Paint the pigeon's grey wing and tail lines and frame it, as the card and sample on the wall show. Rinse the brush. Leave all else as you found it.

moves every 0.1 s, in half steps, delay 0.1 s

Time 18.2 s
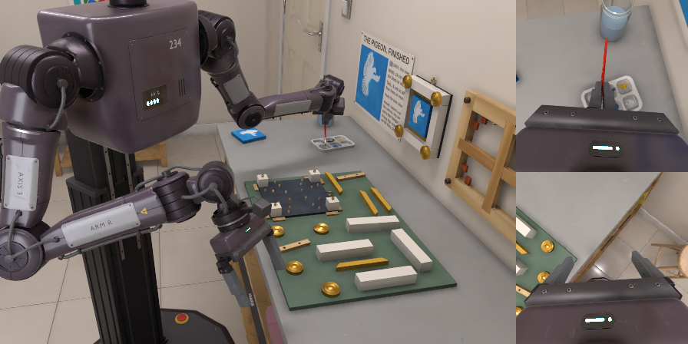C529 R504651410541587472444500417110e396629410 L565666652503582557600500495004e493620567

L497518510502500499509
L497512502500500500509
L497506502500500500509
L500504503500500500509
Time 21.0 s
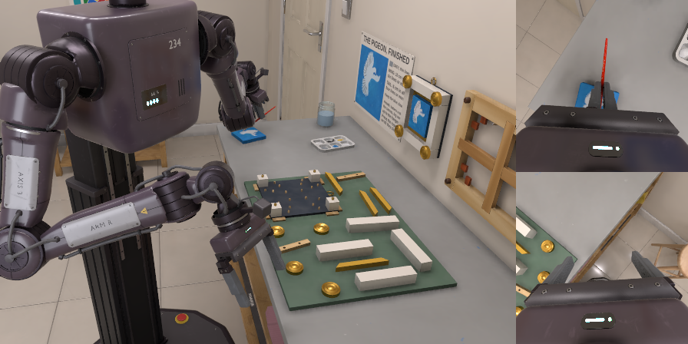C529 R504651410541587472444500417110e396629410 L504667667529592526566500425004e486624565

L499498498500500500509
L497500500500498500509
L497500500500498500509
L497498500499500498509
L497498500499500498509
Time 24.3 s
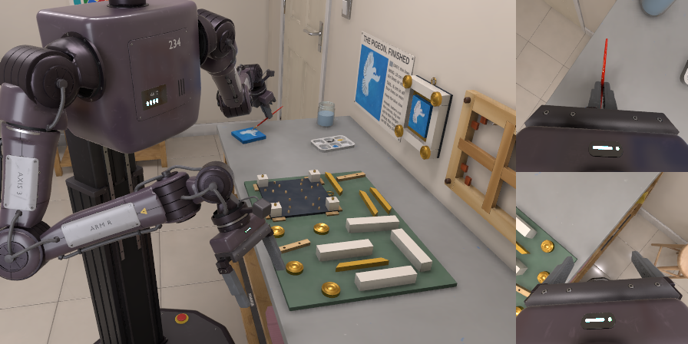C529 R504651410541587472444500417110e396629410 L513671680533590529567500425004e483617576

L515506514500500500509
L527504522500500500509
L519500518500500500509
L505500506500500500509
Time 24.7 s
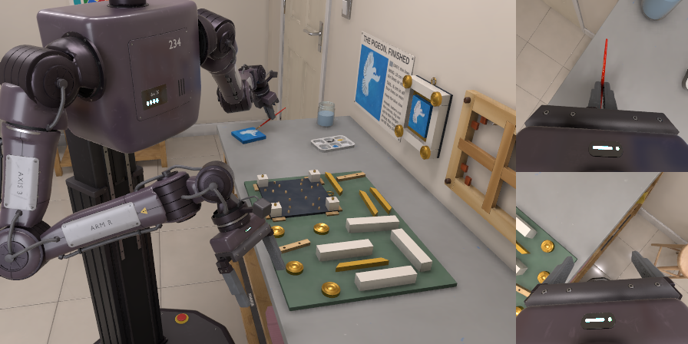C529 R504651410541587472444500417110e396629410 L516673683533590529566500425004e484614579

L499496498500500500509
L494488495502500499509
L482488479504500495509
L469492466505500494509
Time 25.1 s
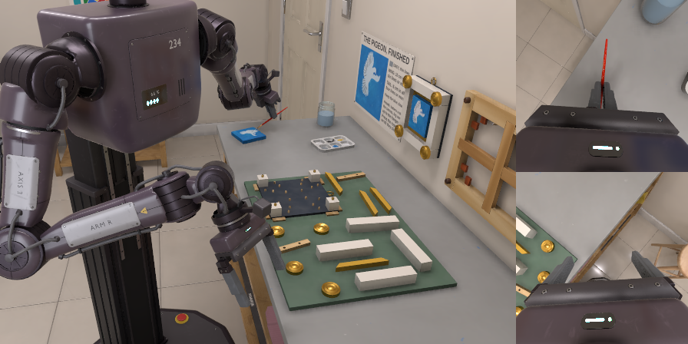C529 R504651410541587472444500417110e396629410 L517672683533590530566500425004e484616577

L475494474504500495509
L490498490502500499509
L500502500500500500509
L505506506500500500509
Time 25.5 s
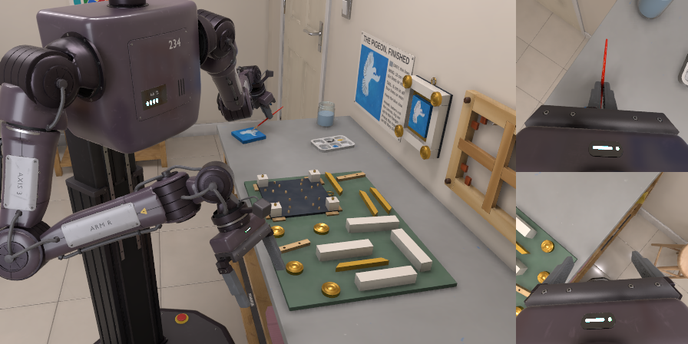C529 R504651410541587472444500417110e396629410 L513671679535588532567500425004e484619573

L518506517500500500509
L529506526500500500509
L520502520500500500509
L504500505500500500509
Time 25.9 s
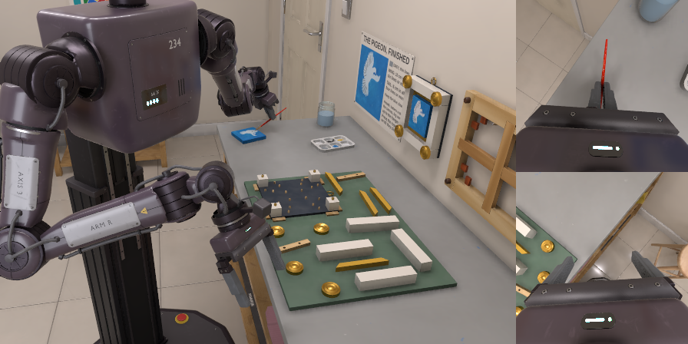C529 R504651410541587472444500417110e396629410 L517673682535588532567500425004e484616577

L499494498502500499509
L499490498502500499509
L497492500500500500509
L497496500499500498509
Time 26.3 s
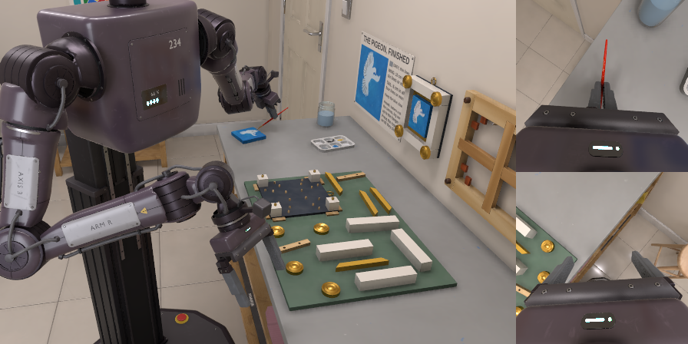C529 R504651410541587472444500417110e396629410 L518672683535588532567500425004e484615578

L497498500499500498509
L499498498500500500509
L499498498500500500509
L498498497500500500509
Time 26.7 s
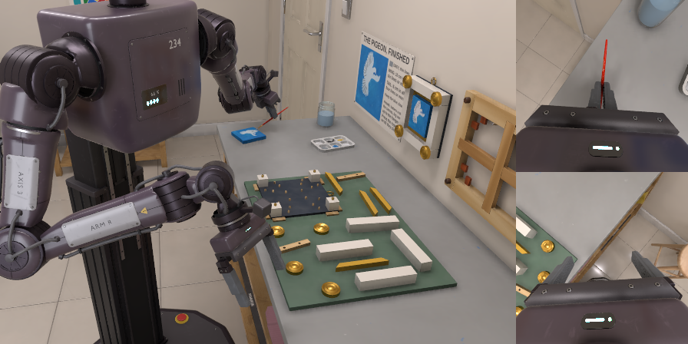C529 R504651410541587472444500417110e396629410 L518672683536588532567500425004e484615578

L497498500500500500509
L497498500500500500509
L497498500500500500509
L499498498500500500509
L499498498500500500509
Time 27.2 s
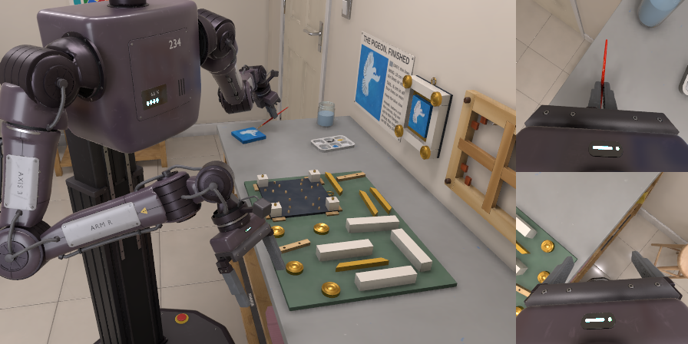C529 R504651410541587472444500417110e396629410 L518672683535588532567500425004e484615578

L497498500500500500509
L497498500500500500509
L489496488503500498509
L473492470507500492509
L469494466505500494509
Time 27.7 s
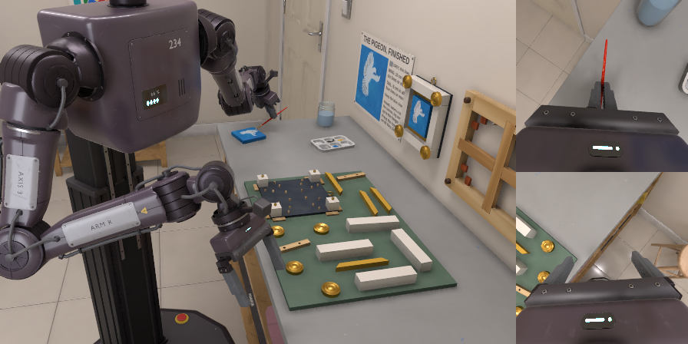C529 R504651411541587472444500417110e396629410 L516672681536587533567500425004e484617576

L484496482502500496509
L496500498500500497509
L502504503500500500509
L511506512500500500509
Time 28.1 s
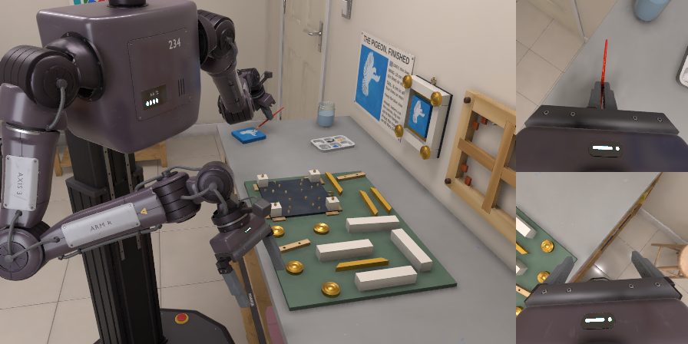C529 R504651410541587472444500417110e396629410 L513672678539585535567500425004e485621571

L525504524500500500509
L525502524500500500509
L511502512500500500509
L500498500500500500509
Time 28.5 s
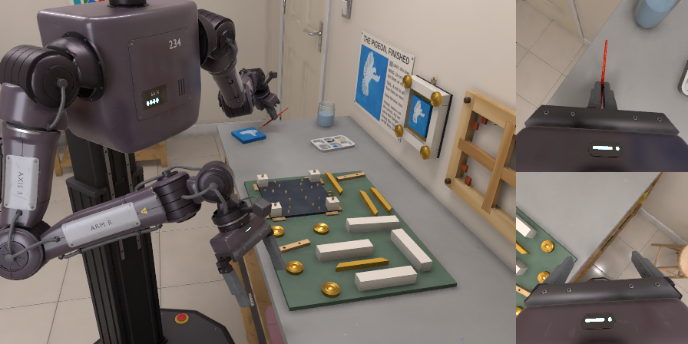C529 R504651410541587472444500417110e396629410 L518673682539586534567500425005e485617575

L499490498502500499509
L504484495502496499509
L515476486502492499509
L532478476504484495509
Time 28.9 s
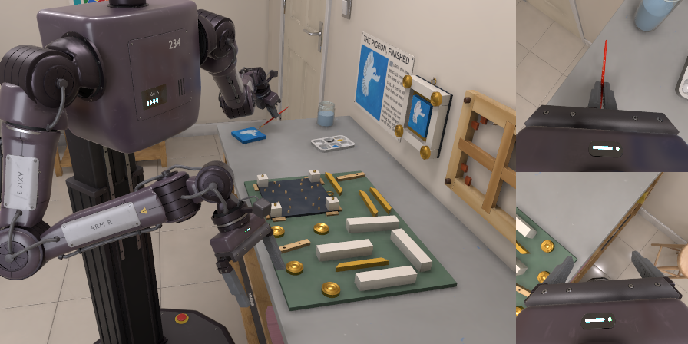C529 R504651410541587472444500417110e396629410 L519671681538585536568500427005e485618574

L548484467507476492509
L556486458510472493509
L559486456510472493509
L558488454510472493509
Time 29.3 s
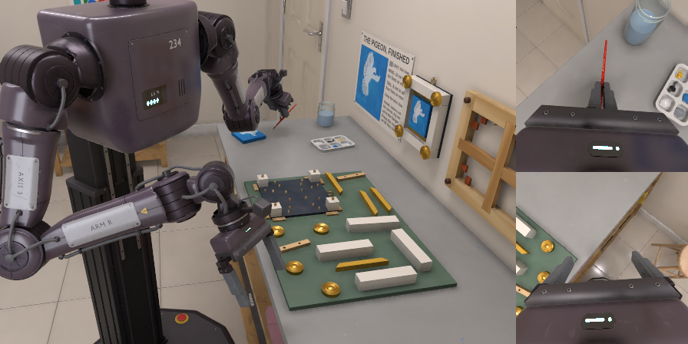C529 R504651410541587472444500417110e396629410 L532667672534580549582500443005e488626559

L558490454510470493509
L557490452511470494509
L556490451511472494509
L555490446509472496509
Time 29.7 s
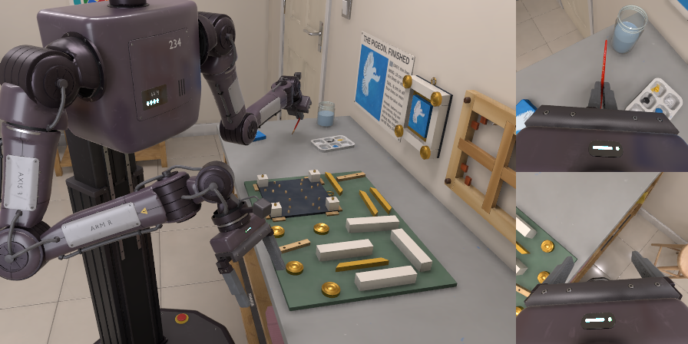C529 R504651410541587472444500417110e396629410 L544665663526575560592500460005e486630552

L555488446510470497509
L555490446510470497509
L555492444510472497509
L549490448509474498509
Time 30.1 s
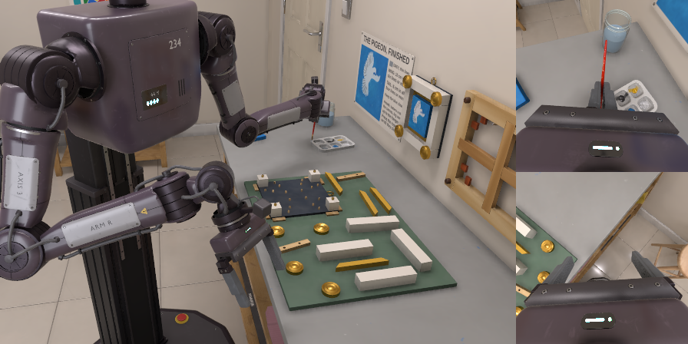C529 R504651410541587472444500417110e396629409 L557663651514570571598500482005e487630551

L534490462507480500509
L520494477504488499509
L506496491503494500509
L499496498500498500509
